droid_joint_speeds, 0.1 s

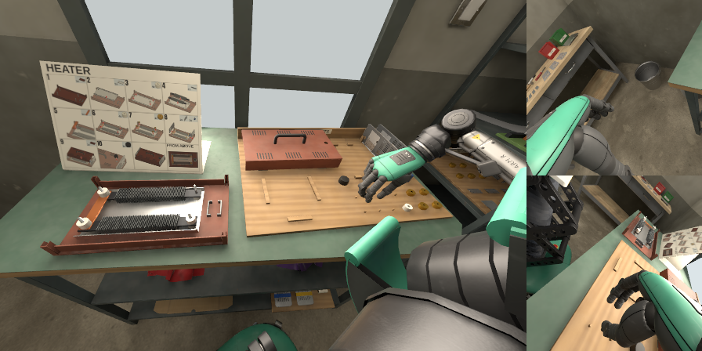R joints 118 132 -101 109 -63 94 96, 214 -506 89, 0 1 -100, 41 91 1, 27, tips 15 26 125, 24 68 125, 6 67 125, -10 40 66, -21 40 59. L joints 88 111 -70 137 68 -75 62, 377 424 166, -1 0 -100, -85 -52 1, 96, tips 15 12 123, 21 -106 124, 4 -106 125, -13 -107 122, -28 -104 102. Torso joints 217. Base. Head -35 37. Camera 138 -50 450, 55 -46 -69, -57 -82 9

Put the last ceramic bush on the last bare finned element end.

[-0.04, 0.11, 0.24, -0.78, 0.01, 0.11, -0.13, 0.72, 0.000, 0.000, 0.000, 0.000, 0.000, 0.000, 0.000, 0.000, 0.000, 0.000, 0.000, 0.000, 0.000, 0.000, 0.000, 0.03, 0.03, 0.03, 0.02, 0.04, -0.02, -0.02, 0.00, 0.000, 0.000, 0.000, 0.000, 0.000, 0.000, 0.000, 0.000, 0.000, 0.000, 0.000, 0.000, 0.000, 0.000, 0.000, -0.009, 0.000, 0.000, 0.00, 0.00, 0.00]
